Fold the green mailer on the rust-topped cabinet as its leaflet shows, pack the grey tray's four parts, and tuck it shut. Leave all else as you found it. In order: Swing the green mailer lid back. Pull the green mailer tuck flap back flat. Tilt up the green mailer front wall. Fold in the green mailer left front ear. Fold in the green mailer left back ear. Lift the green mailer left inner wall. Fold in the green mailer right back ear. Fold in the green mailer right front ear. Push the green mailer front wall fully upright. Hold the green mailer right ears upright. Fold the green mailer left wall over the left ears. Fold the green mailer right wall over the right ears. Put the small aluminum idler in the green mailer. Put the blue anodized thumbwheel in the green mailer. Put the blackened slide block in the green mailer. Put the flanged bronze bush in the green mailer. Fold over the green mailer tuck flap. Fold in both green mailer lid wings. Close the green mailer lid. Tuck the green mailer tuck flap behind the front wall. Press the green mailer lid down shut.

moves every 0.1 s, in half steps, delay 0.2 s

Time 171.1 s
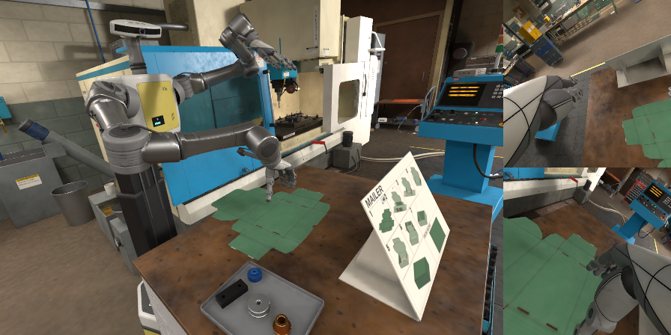C521 R512595436493600502562502578104t509490633i525612635m506613635r489613631e418533389 L515500518500600500405500532038t530396601i528349609m505335611r481344605e493485608

R498518504i500495500m500495500r500495500 L490594542494538498500
R498516506t501504500i500496500m500495500r500495500 L490598546494540498500
R498516504t500501500i500501500m500499500 L488598542494540498500
R498516500t500509501i500496501m500497500 L488598540492538500500
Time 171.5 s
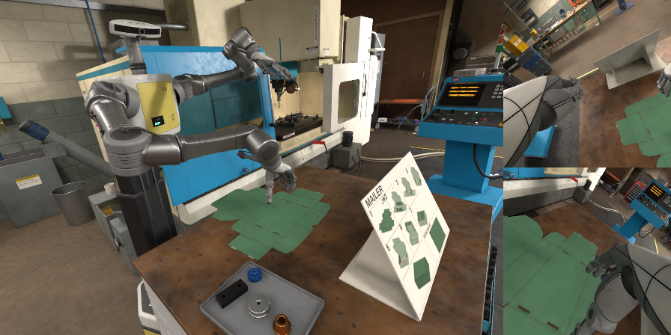C521 R512597436493600502562502578098t509494634i525608636m506609635r489609631e418535390 L514511521501600498411501545038t530396601i528349609m505335611r481344605e489495620

R496518498t500500499i500499500m500499500 L490598538492538500500
R496518500t500501500i500500499 L490598540494538498500
R498518500t500511501i500495501m500495500 L490598540494538498500e444532562
R498518500500500500500t500499500i500500499m500499500 L490598540494538498500
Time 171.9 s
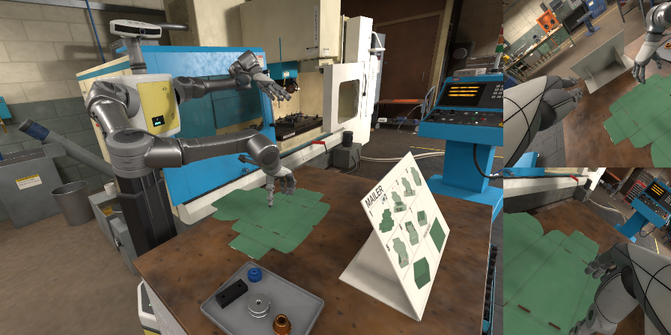C521 R512602437493600502562502578087t510501635i525603636m506605635r489605631e418537391 L512534531500600493430505571038t530396601i528349609m505335611r481344605e479508638

R498518500m500501500 L490598540494538498500
R498518500i500503499 L490598540494538500500
R498516500500500500500 L492596538494538500500
R498518500 L492596538494538498500
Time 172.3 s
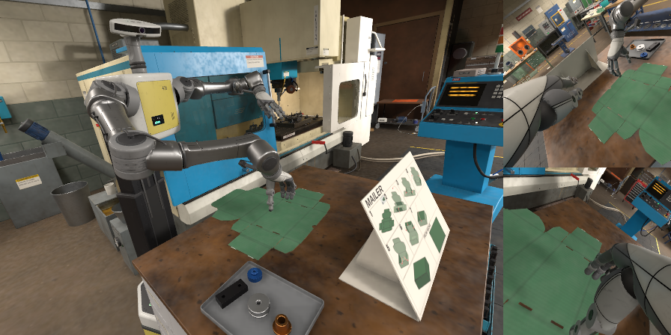C521 R512605437493600502562503578084t511502635i525602636m506602635r489605631e419539392 L510552538500599490450509586038t530396601i528349609m505335611r481344605e467513649

R496518500 L490596538494538498500
R496518500 L490596538494538498500
R496518500 L490596536494540498500
R498518500 L490596538496540498500
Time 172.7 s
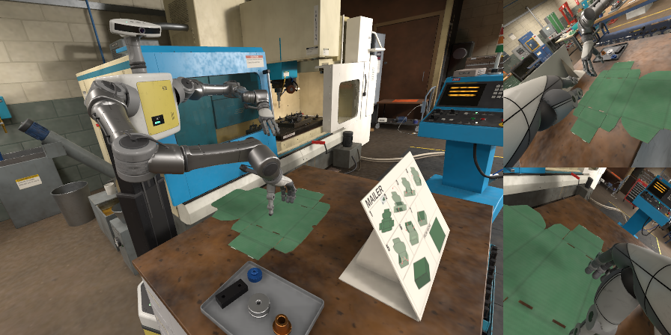C521 R512610437493600502562503578090t510498634i525604635m506604635r489605631e419541393 L509576547497599485479514597038t530396601i528349609m505335611r481344605e461517654

R498518500 L490596538496540498500
R498516500 L492596538496538498500
R498516498 L492596538496538498500
R496518498 L490596536496540498500
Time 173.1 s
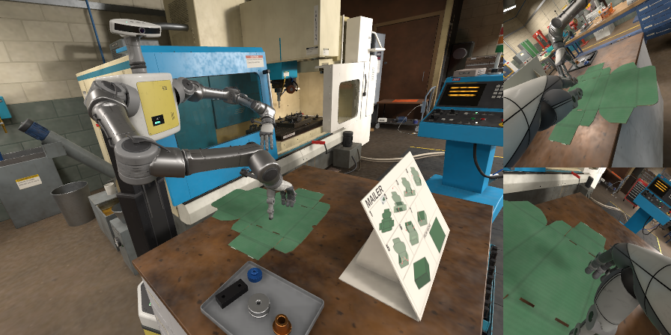C521 R512614437493600502562503578090t510498634i525604635m506604635r489605631e419543394 L507596555494598482507519598038t530396601i528349609m505335611r481344605e460527653

R496518500 L490596536496540498500
R496518500 L492596536496540498500
R498518500 L492596534496538496500
R498518500 L490598528498534496500e518556450
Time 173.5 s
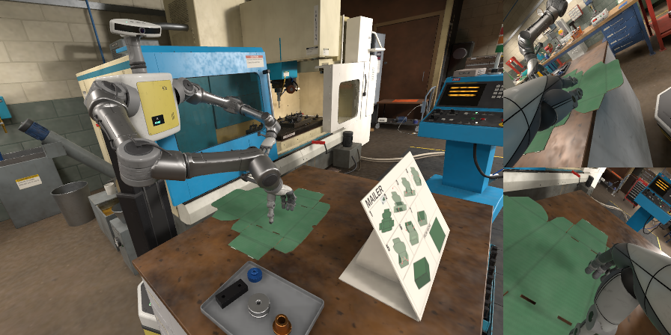C521 R512618437493600502562503578090t510498634i525604635m506604635r489605631e419545396 L505615562490597480531522592038t530396601i528349609m505335611r481344605e460542647

R498516500 L484600508500520498500e516556448
R496516498 L482596488
R496508498 L486560486504502498500
L494520494
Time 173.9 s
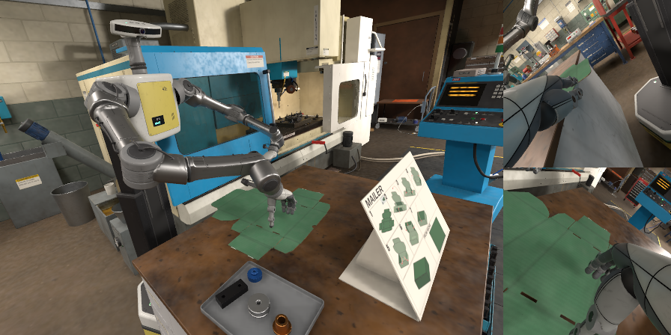C521 R512622437493600502562503578090t510498634i525604635m506604635r489605631e420548397 L503638568486597478554526580038t530396601i528349609m505335611r481344605e462554638

hold
L498498500
R498504500 L498500498
R500530494 L496508496
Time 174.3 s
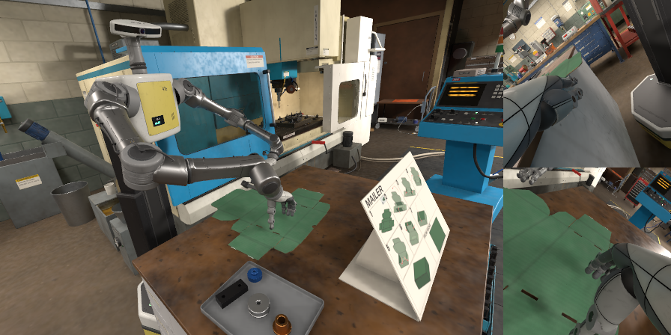C521 R512624437493600502562503578090t510498634i525604635m506604635r489605631e419548397 L501646566486597480555524580038t530396601i528349609m505335611r481344605e462559634

R500552490500502500500 L494516492
R498548492 L494520492
R498530496 L494520492
R498518498 L492520492
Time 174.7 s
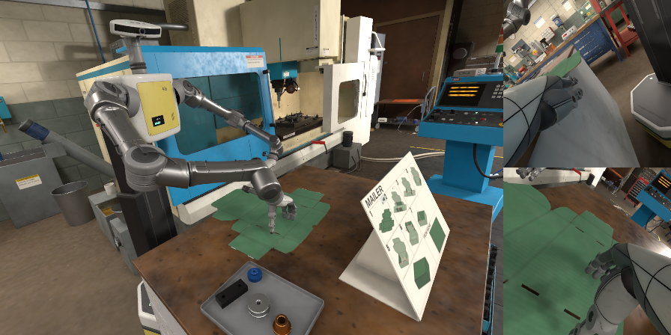C521 R512628436493600502562503578090t510498634i525604635m506604635r489605631e420551400 L501648566486597480555524580038t530396601i528349609m505335611r481344605e462560633

R494524498 L492520492
R496524498 L496512494
Rm499502503 L500504496
hold
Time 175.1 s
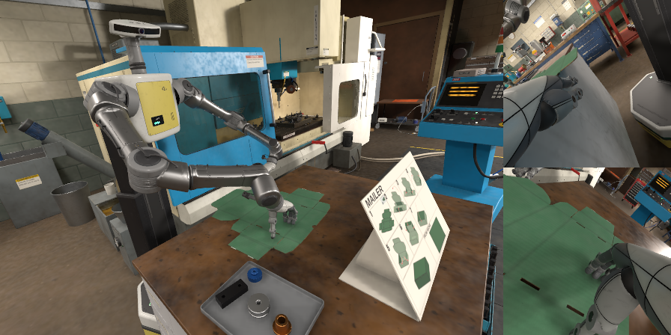C521 R513633436495600504563501578090t510498634i525604635m507603633r489605631e420553401 L500653564486597480555524580038t530396601i528349609m505335611r481344605e462563630

Rm498503504
Rt500501500m497504504
Rm497505504
Rm497506503
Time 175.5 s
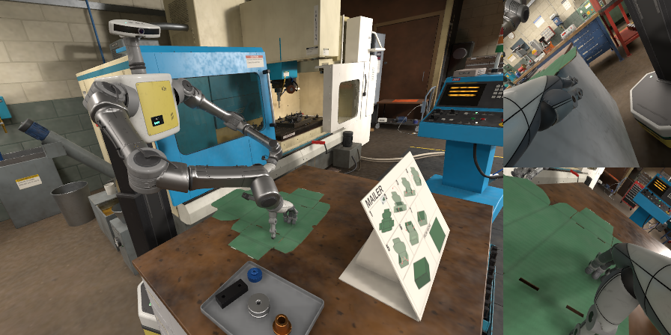C521 R513633436496600504563499578090t510497634i525604635m508602634r489605631e420554402 L500653564486597480555524580038t530396601i528349609m505335611r481344605e462564629

L502498496
Rm496507503
R494522498 L500498498
Rm496508503
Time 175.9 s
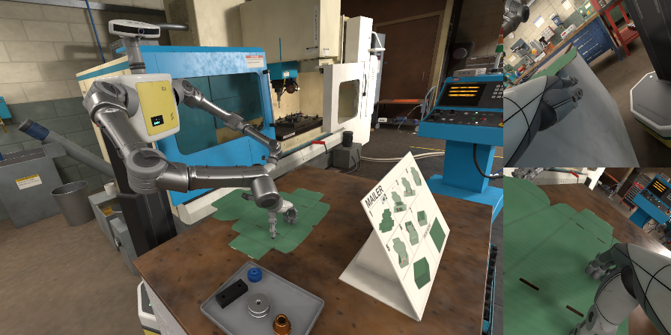C521 R513633436496600505562499578089t510498634i525604635m508602635r489605631e420554402 L500653564487597480555524580038t530396601i528349609m505335611r481344605e462564629

hold
Rm496509502 L490500486500502500500
L472500464
R496522498m496510501 L458498446
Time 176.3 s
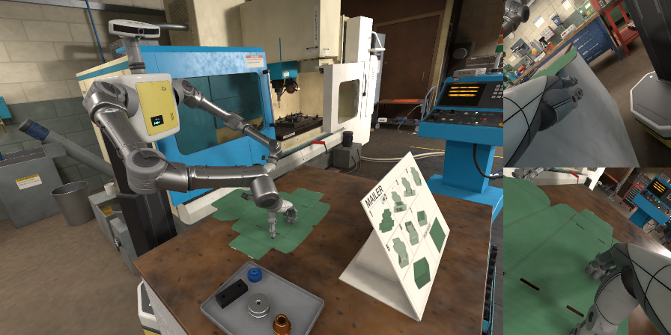C521 R513633436496600505562498578089t510498634i525604635m507602636r489605631e420554401 L500653563487597480555524580038t530396601i528349609m505335611r481344605e462564629

L452498440e496506502
R496520498m496510501e516496508 L452498440
Rm496510501 L454498442
Rm496510501 L464484452
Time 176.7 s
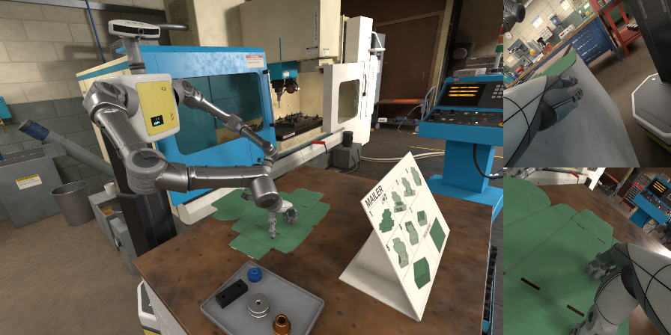C521 R513633436496600505562499578089t510498634i525604635m507603635r489605631e420554401 L491653553487597481556524580038t530396601i528349609m505335611r481344605e461565630

L478460470r499500501
Rm496511501 L490440484500498500500
L494434488r499500500
L504446480500498502500r499501500
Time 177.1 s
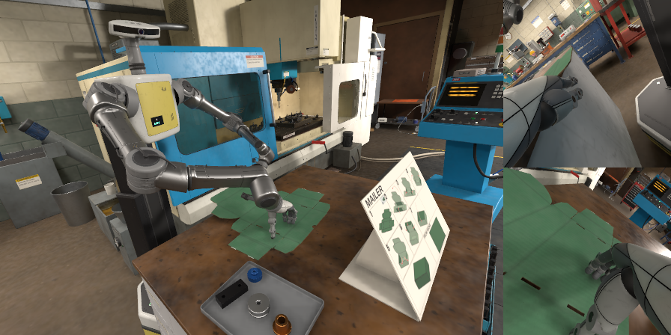C521 R512633436496600505562499578089t510498634i525604635m507603635r489605631e420553401 L484648544487597481556524580038t530396601i528349609m505335611r482344606e460565631

R498518500 L518464466498496502500
Rm496511501 L530480450496494502500r499498497
L536486444496494504500r498498498
Rm499506502 L536486444r498497497
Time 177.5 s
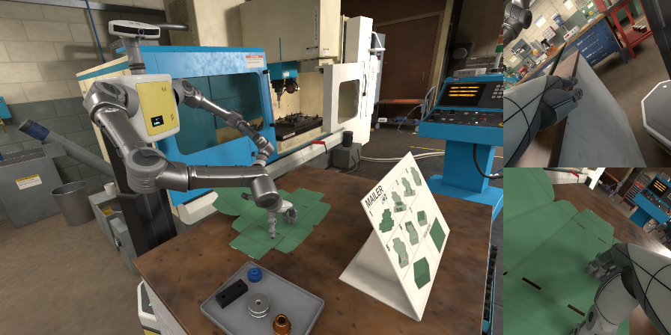C521 R513633436496600504562499578091t510498634i525604635m505607635r489605631e420553401 L485638540487597480554524581038t530396601i528349609m505335611r482346607e462561633

Rm499505502 L534488446498496502500r498499499
Rm500504502 L530486444498492502500r499500500e526502458
Rm500503502 L524482444498490502500r501501501
Rm501503502 L522476446496492502500
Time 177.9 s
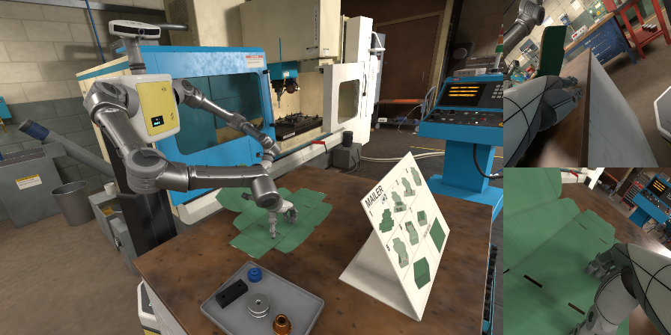C521 R513633435496600504563499578092t510498634i525604635m504608635r489605631e420553401 L494636528486596477550527582038t530396601i528349609m505335611r480343604e467563624

Rm501502502 L520476446496492502500
Rm502501502 L522480446498492500500
L524488444502496498500
Rm502500501 L528494444504498498500
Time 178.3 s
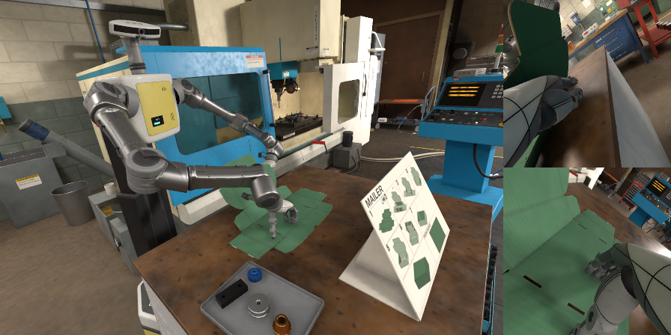C521 R513633435496600504563499578092t510498634i525604635m504608636r489605631e420553401 L498631516486595473545530584038t530396601i528349609m505335611r482344605e471564617

Rm503499501 L528496444506500498500
L530496446508502496500
Rm503498502 L532498446512504494500r497499499
Rm502497502 L534498446516506490500r496499499
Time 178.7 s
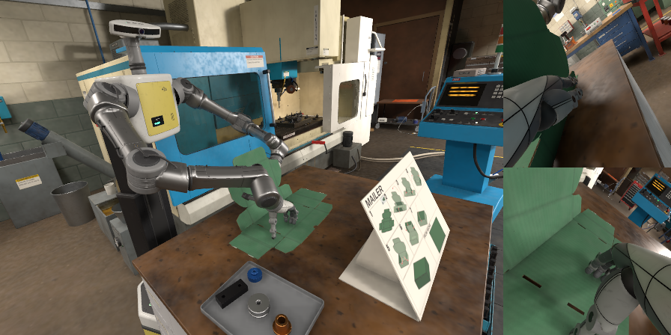C521 R513633435496600504563499577092t510498634i525604635m505608635r489605631e420553401 L504630505487596476545527585038t530396601i528349609m505335611r484344606e476564606

L538498450520508488500r495499499
Rm503496502 L542498456524508486500r494500499
L544500466528508484500r494500500e533460414
Rm503495502 L536500478524506486500r494501501e524464432
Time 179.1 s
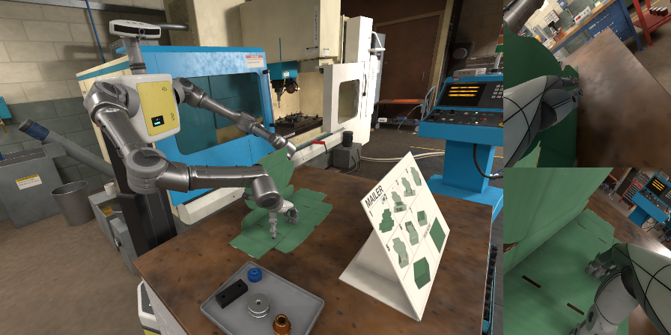C521 R513633435496600504563499577092t510498634i525604635m506607635r489605631e420553401 L512630495492599487551515585038t530396601i528349609m505335611r484343604e482561591

Rm503494502 L518500490
L504498520504500498500r496502502
Rm502493502 L498492562498502500500r496502503
L501494594494502504500r497503503
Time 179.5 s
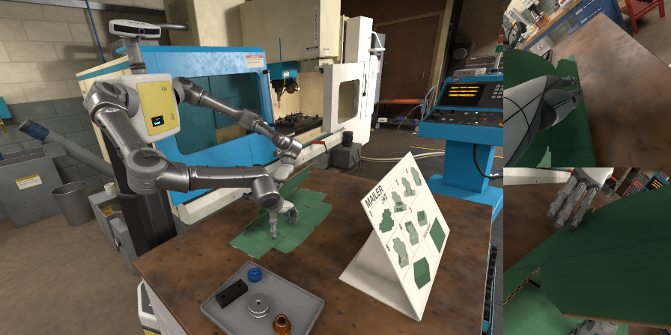C521 R514633435496600505563499577092t510498634i525604635m507607635r489605631e420553401 L518630491499600499555501583038t530396601i528349609m505335611r481342603e487555579

Rm502492503 L505506606492500506500r499502502
L511516604492500506500r499500500
Rm502491502 L515516600494502506500r500501501e488500552
L523514596496506506500r500501501e494492536
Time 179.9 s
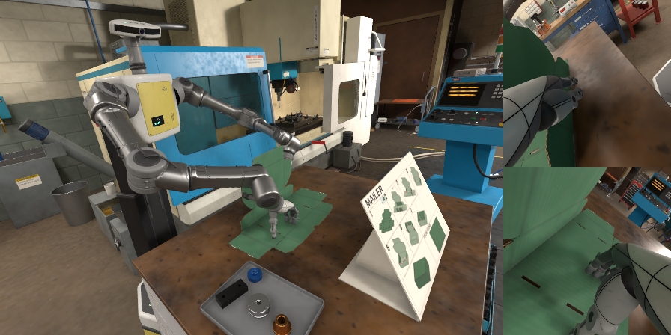C521 R514633435496600504564499577091t510498634i525604635m506607635r489605631e420553401 L519629509497600494556506582038t530396601i528349609m505335611r479344606e485555593

L529512596500508504500r502500500
Rm502491502 L535508592502510502500
L541502590502508500500
Rm503491502 L547494584500506500500
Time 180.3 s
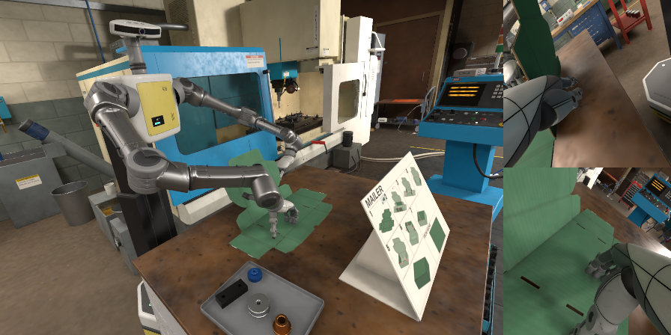C521 R514633436497600504563499577091t510498634i525604635m506606635r489605631e420553401 L524632529494599492560510579038t530396601i528349609m505335611r480344606e483555603

L553488580
Rm503490502 L544486560r501500500
L522492530
hold
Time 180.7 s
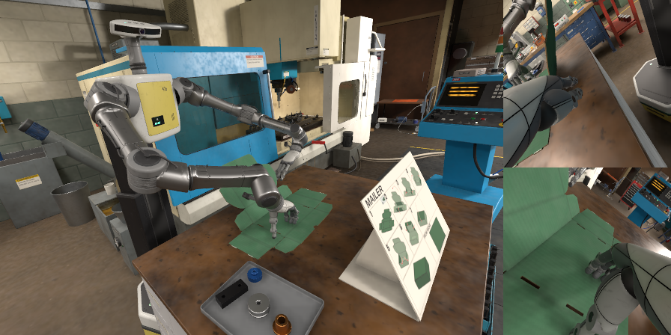C521 R514633436497600504563499577091t510498634i525604635m506606635r489605631e420553401 L535631546494599491563511577038t530396601i528349609m505335611r480344606e484552604

hold
Rm502490501
hold
hold
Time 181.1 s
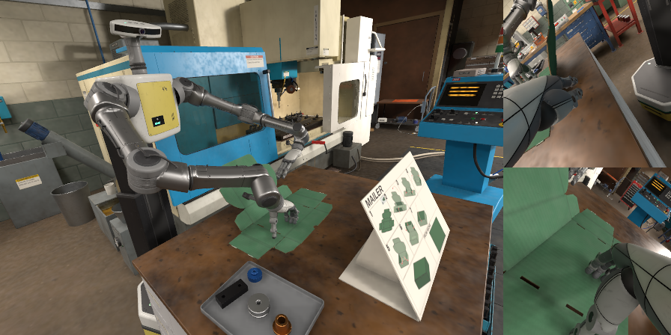C521 R514633436497600504563499577090t510498634i525604635m507605635r489605631e420553401 L536631548493599492563511577038t530396601i528349609m505335611r481344606e485551603

Rm502490502
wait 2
R490490498496500508500t500503500i500496500m500493501r500496500 L476496516504494502500e492494532
R492462500496502508500t501506500i500493500m500491500r500493500 L454494534506490504500
R494426506498494508500t501509500i500490500m499491499r500490500 L442492546506488504500
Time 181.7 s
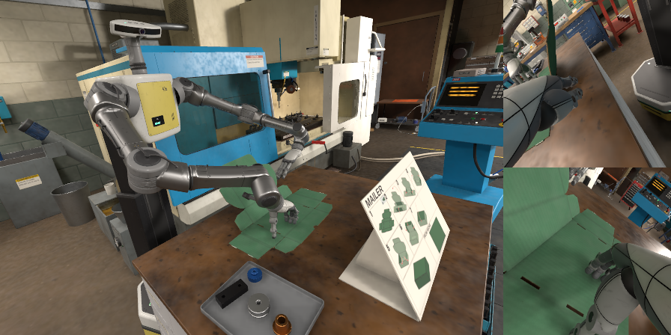C521 R514633436496600504563499577090t510498634i525604635m507604635r489605631e420553401 L536631548494599492563510577038t530396601i528349609m505335611r481344606e485551603

R492404514502482510500t502510500i500490500m499492500r500490500 L442490546504486504500
R490396516504474512500t502510500i500490500m500491500r500490500 L444492546504486504500
R490394518504472512500t502510500i500490500m500495500r500490500 L446492542504486506500
R488402524504468510500t501503500i500495500m500495500r500495500e538448506 L446492542504486506500e470484558
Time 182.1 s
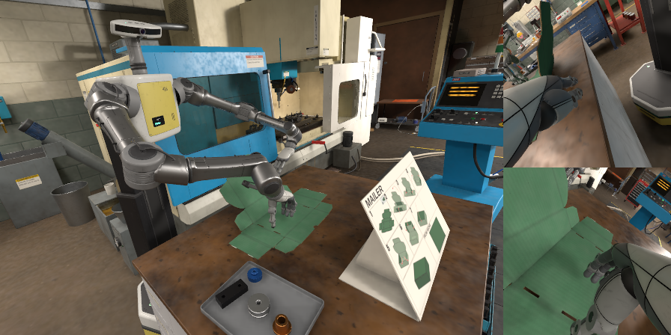C521 R512620437491600504559502580069t512508634i525593635m507592635r489594631e421546397 L526629556492600496556508583038t530396601i528349609m505335611r481344606e479549620

R486416534502466508500t500503500i500496500m500496500r500496500e540454512 L446494542504486506500e470480556
R482434550498464506500t500499500i500499500m499500500 L446494544506488504500
R480450562494464504500t500508499i500495499m500499499 L444492544506488504500
R478458566494462502500t500501500i500499500m500499500 L444492542506486506500
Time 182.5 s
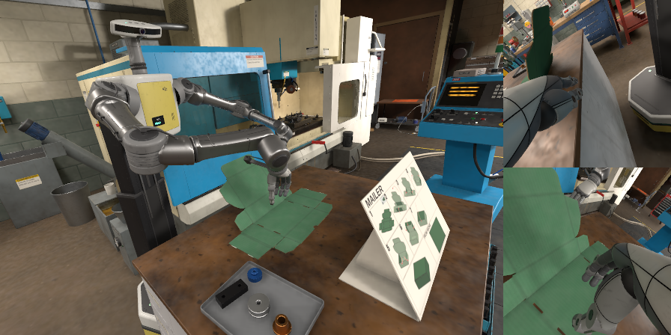C521 R510601442484599502540504591053t513515634i525584635m507585635r489585631e426536396 L515628565489599499547507588038t530396601i528349609m505335611r481344606e472545634

R478462566494462500500t500502500i500499500m500499500 L446494542504486506500
R478462566492462500500i500502500m500499500 L446494542504488504500
R476462564492462502500i500501500 L446492542506488504500
R476460564494462502500 L446492542506486506500
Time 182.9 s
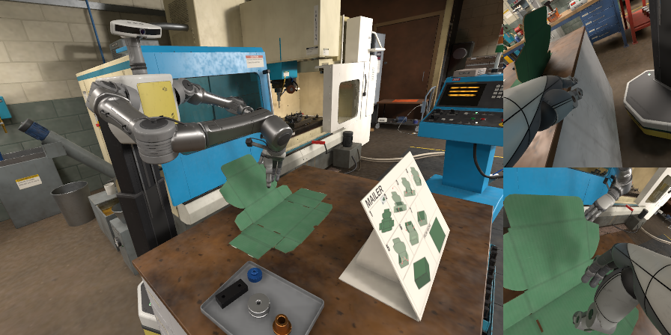C521 R506592455484598493514509599048t513518634i525582635m506584635r489584631e433532401 L504627574486599502538504593038t530396601i528349609m505335611r481344606e463540646

R478460564494464500500 L446492542506486506500
R478462564492464500500e540472542 L446492542506488504500e472462532
R476462564492464500500e540472544 L446492540506488504500
R476462564494464500500e540476548 L446494542504486506500
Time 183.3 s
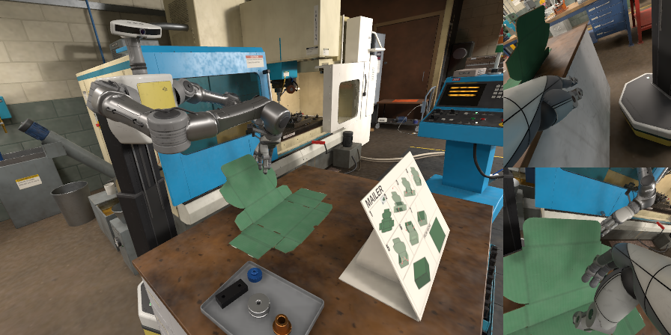C521 R502584468487598484487514598048t513519634i525583635m506583635r489584631e440527407 L493626584482598504528501596038t530396601i528349609m505335611r481344606e455533655

R476462564494464500500e540478552 L446494542504486506500
R476462562492462500500e540474556 L446492542506488504500
R476462562492462500500e538474558 L444492540506488504500
R476462564494464502500e536472560 L444492542506486504500
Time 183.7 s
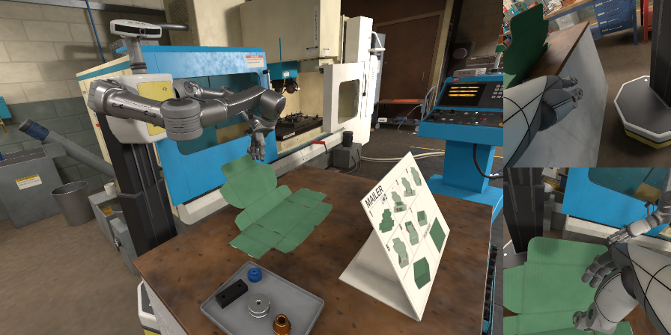C521 R497576481493597476462520590048t513519634i525583635m506583635r489584631e448521416 L482624593478597506519498598038t530396601i528349609m505335611r481344606e448524661

R474464564494466502500e534474562 L446492542506486504500
R460478568494476500500 L446492542506486506500
R446498572498488500500 L446492542506488506500
R438528564500496500500 L446492540506488504500
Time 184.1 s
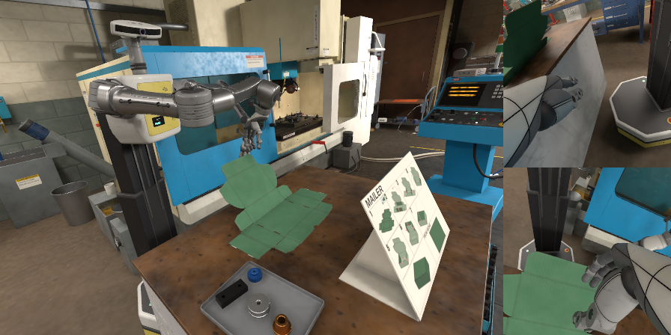C521 R493568495500595469439524576048t513519634i525583635m506583635r489584631e455516427 L470623602475597508509494599038t530396601i528349609m505335611r481344606e442514666

R442546550 L450492538506488504500
R462536528 L468496524
hold
hold
